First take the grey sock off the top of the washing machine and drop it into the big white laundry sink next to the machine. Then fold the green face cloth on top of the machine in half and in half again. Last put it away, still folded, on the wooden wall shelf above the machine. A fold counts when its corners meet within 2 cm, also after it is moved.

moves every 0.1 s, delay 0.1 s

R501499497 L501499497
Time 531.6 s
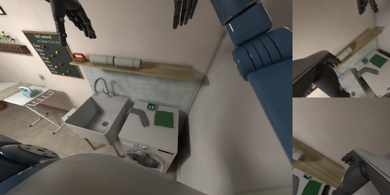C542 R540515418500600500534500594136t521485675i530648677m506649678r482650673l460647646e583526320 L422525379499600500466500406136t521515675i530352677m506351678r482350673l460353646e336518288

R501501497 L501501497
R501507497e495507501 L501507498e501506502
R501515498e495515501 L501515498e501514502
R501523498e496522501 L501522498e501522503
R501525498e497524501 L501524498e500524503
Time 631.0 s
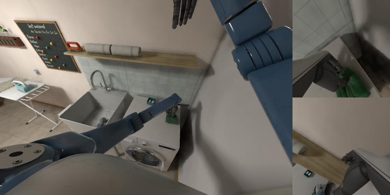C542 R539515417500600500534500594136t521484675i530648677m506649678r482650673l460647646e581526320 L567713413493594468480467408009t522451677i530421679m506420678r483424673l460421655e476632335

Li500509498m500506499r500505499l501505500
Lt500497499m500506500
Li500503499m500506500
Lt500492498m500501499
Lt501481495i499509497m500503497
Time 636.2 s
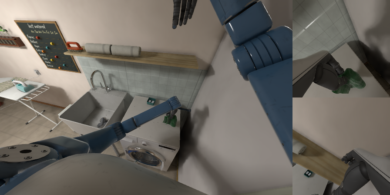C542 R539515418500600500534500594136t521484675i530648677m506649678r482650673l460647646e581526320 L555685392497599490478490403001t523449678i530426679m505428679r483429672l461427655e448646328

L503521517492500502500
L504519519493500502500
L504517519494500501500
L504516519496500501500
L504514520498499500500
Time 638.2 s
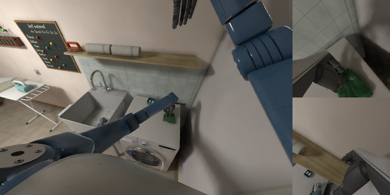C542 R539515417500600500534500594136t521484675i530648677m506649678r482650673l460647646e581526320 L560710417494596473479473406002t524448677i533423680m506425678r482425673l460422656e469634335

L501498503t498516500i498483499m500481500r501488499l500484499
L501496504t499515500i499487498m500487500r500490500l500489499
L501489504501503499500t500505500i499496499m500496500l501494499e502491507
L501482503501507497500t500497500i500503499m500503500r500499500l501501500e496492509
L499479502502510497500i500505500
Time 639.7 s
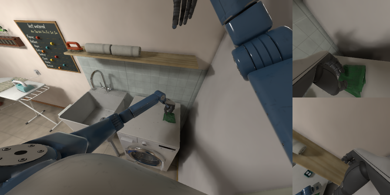C542 R539515417500600500534500594136t521484675i530648677m506649678r482650673l460647646e581526320 L555701415502600491412497452028t521458676i530409678m506409678r482408672l461405655e444637337

L490500490503527491500
L490501490503526491500
L489501491504526492500
L490501491503526493500
L491500492503525493500
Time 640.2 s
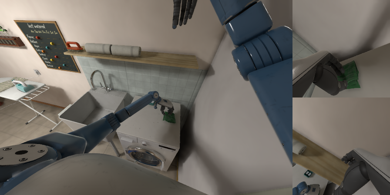C542 R539515417500600500534500594136t521485675i530648677m506649678r482650673l460647646e582526320 L550702411513599497401513499028t521458676i530409678m506409678r482408672l461405655e438637337

L493499493502520494500
L495500494501514496500
L498499496
hold
hold
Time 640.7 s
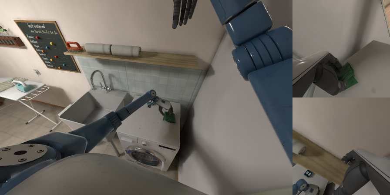C542 R539515417500600500534500594136t521484675i530648677m506649678r482650673l460647646e582526320 L547702409520598496405520525028t521458676i530409678m506409678r482408672l461405655e440636339

hold
L501505502i500499500r500499500l500499500
L503512505499501501500
L503515506
L503513504
L501511502
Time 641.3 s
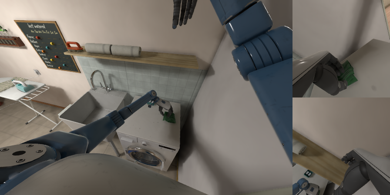C542 R539515417500600500534500594136t521484675i530648677m506649678r482650673l460647646e582526320 L548707411519598494405520525029t521458676i530408678m506409678r482407673l461405655e446634340

L501509499
hold
Lt500499500m500501500r500501500l500501500
L501499498500500499500t500496500i500504500m500504500r500505500l500505500
L502499498500500498500m500504500
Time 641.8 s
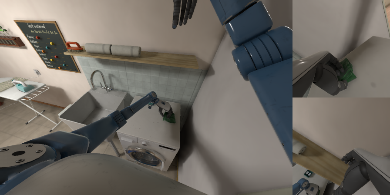C542 R539515417500600500534500594136t521484675i530648677m506649678r482650673l460647646e581526320 L548711412519598494405520525029t521458676i530408678m506409678r482407673l461405655e448634340

L504498498501500501500t500496500m500504500r500505500l500505500
L504497497502500506500t500497500i500504500m500504500r500505500l500505500
L506496497503500509500t500497500m500504500r500505500l500505500e511487510
L506495497503500511500t500497500i500504500m500505500r500505500l500505500e513485511
L506495497503500513500t500496500i500504500m500505500r500505500l500505500
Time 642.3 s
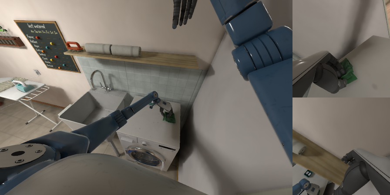C542 R539515417500600500534500594136t521484675i530648677m506649678r482650673l460647646e582526320 L550711411513599496404514525017t522453676i530414678m506415678r482416673l461413655e449633341

L506496497504500512500t500496500i500504500m500505500r500505500l500505500
L504497498503500508500t500496500i500504500m500505500r500505500l500505500
Lt500496500i500504500m500505500r500505500l500505500
Lt500496500i500504500m500505500r500505500l500505500
Lt500496500i500505500m500505500r500505500l500505500
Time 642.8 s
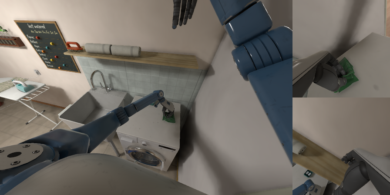C542 R539515417500600500534500594136t521485675i530648677m506649678r482650673l460647646e581526320 L551710411497600500403497526005t522447677i530420678m506423678r482424673l461421655e452628344

Lt500495500i500505500m500505500r500505500l500504500
Lt500494500i500506500m500506500
Li500507499m500505499
Li500505499m500503499
L501499497t501481494i499511496m501506497
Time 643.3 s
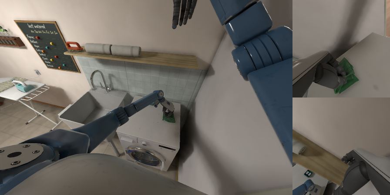C542 R539515417500600500534500594136t521484675i530648677m506649678r482650673l460647646e581526320 L551710411497600500403497526000t522447678i530424679m505428679r482430673l460427655e452629344

Lt502468488i498517493m501509495
Lt504459483i498522491m501512494
L500499498
hold
hold
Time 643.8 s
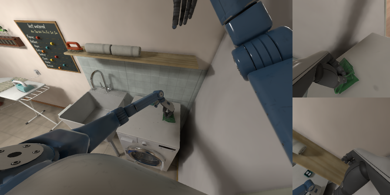C542 R539515417500600500534500594136t521484675i530648677m506649678r482650673l460647646e581526320 L551710411497600500403497526000t523445678i531424679m505430678r482430673l460427655e452629344

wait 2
L502491498499500497500
L503483497499500495500
L504480498499500495500
L503483498499499496500
L503488498499499497500
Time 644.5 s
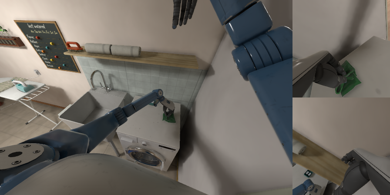C542 R539515417500600500534500594136t521484675i530648677m506649678r482650673l460647646e581526320 L553704410503600499403504526000t523445678i531424679m505430679r482430673l460427655e450629344

L501495498
hold
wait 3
L500498499
hold
L500498499
